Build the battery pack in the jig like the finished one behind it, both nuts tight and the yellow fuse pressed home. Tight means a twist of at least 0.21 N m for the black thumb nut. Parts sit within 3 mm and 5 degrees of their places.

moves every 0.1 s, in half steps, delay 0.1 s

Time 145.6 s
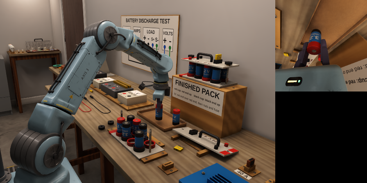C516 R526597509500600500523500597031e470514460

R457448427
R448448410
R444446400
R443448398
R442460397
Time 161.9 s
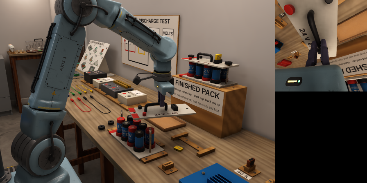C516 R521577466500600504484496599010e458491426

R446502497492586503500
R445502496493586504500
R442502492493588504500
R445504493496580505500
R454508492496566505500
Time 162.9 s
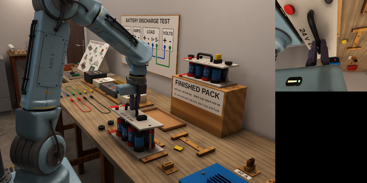C516 R499581464495600497585506553010e447488422

hold
hold
hold
R500500500501500497500
R500500500501500494500
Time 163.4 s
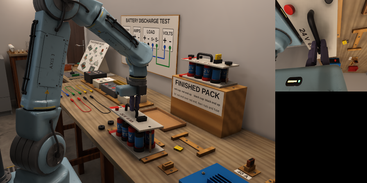C516 R499581464494600497585506553010e447488422

R500500500503500493500
R501500502503500491500
R500500500503500491500
R500500500503498493500
hold
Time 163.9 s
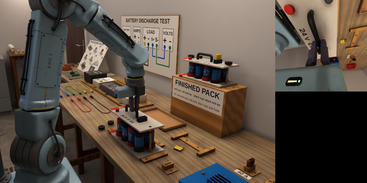C516 R499582464502600500585499553010e445487420

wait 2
R500500500
R500502500
R500504500502500499500
R500506500
R500508500
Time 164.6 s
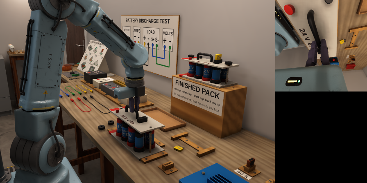C516 R499583464503600501584497554010e445487420

R500510500
R500510500
R500508500
R500510500
R500510500
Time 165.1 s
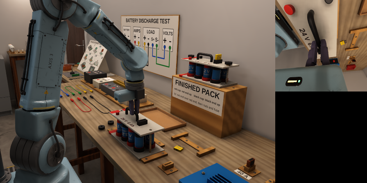C516 R499585464503600501584497554010e446488421

R500508500
R500510500
R500500500
hold
hold
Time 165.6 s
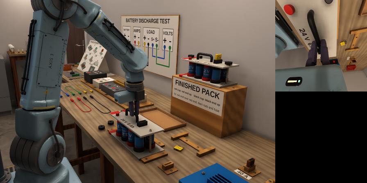C516 R499586464503600501584497554010e446488421

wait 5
R500502500
R500508500
R500512500
R500500500
hold
hold
